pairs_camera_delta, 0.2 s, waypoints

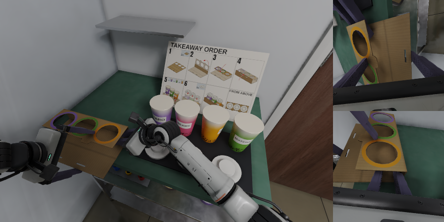R -186 108 601, -73 17 66, 45 -62 65, 30. L -295 142 539, 19 19 96, -25 96 -14, 128. Base. Head 14 43. Camera 509, 0 -73 -69

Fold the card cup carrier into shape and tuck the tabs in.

R: position x=+4 y=+14 z=+12 rotation rx=-1.3 ry=+1.5 rz=-1.5 | L: position x=+1 y=-7 z=+4 rotation rx=-4.4 ry=-1.0 rz=+1.2 | base forward=+0 left=+0 turn_left=+0.0 | head pan=-0.1 tilt=-0.1
